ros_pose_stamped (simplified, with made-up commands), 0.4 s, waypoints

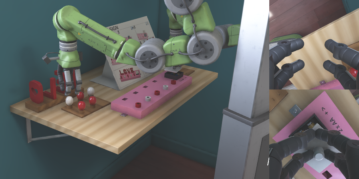R 511 -265 101, -4 -7 -100, -92 38 1, 0, tips 18 -4 146, 18 9 146, -18 22 147, -18 -8 147. L 405 405 176, 0 0 -100, 97 -23 0, 30, tips 18 23 147, 18 -23 147, -18 -23 147, -18 23 147. Base. Camera -691 1073 732, 68 -61 -40, -65 -76 4
right_pose: {position: {x: 0.5111, y: -0.2647, z: 0.1010}, orientation: {x: 0.556, y: -0.830, z: 0.019, w: 0.036}}
right_gripper: {position: 0.0000}
right_thumb: {thumb_x: 0.0183, thumb_y: -0.0044, thumb_z: 0.1461}
right_index: {index_x: 0.0184, index_y: 0.0086, index_z: 0.1457}
right_middle: {middle_x: -0.0184, middle_y: 0.0217, middle_z: 0.1469}
right_ring: {ring_x: -0.0184, ring_y: -0.0076, ring_z: 0.1470}
left_pose: {position: {x: 0.4045, y: 0.4048, z: 0.1762}, orientation: {x: 0.785, y: 0.620, z: 0.000, w: 0.002}}
left_gripper: {position: 0.0295}
left_thumb: {thumb_x: 0.0184, thumb_y: 0.0227, thumb_z: 0.1468}
left_index: {index_x: 0.0184, index_y: -0.0229, index_z: 0.1468}
left_middle: {middle_x: -0.0184, middle_y: -0.0229, middle_z: 0.1468}
left_ring: {ring_x: -0.0184, ring_y: 0.0229, ring_z: 0.1468}
base: {forward: 0.0000, left: 0.0000, turn_left: 0.000}

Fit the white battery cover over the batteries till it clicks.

right_pose: {position: {x: 0.5082, y: -0.2777, z: 0.0968}, orientation: {x: 0.513, y: -0.857, z: 0.027, w: 0.040}}
right_thumb: {thumb_x: 0.0183, thumb_y: -0.0016, thumb_z: 0.1448}
right_index: {index_x: 0.0184, index_y: 0.0054, index_z: 0.1441}
right_middle: {middle_x: -0.0184, middle_y: 0.0143, middle_z: 0.1449}
right_ring: {ring_x: -0.0184, ring_y: -0.0003, ring_z: 0.1440}
left_pose: {position: {x: 0.4045, y: 0.4055, z: 0.1758}, orientation: {x: 0.785, y: 0.620, z: 0.000, w: 0.001}}
left_gripper: {position: 0.0300}
left_thumb: {thumb_x: 0.0184, thumb_y: 0.0228, thumb_z: 0.1469}
left_index: {index_x: 0.0184, index_y: -0.0232, index_z: 0.1469}
left_middle: {middle_x: -0.0184, middle_y: -0.0232, middle_z: 0.1469}
left_ring: {ring_x: -0.0184, ring_y: 0.0232, ring_z: 0.1469}
base: {forward: 0.0002, left: -0.0001, turn_left: 0.000}
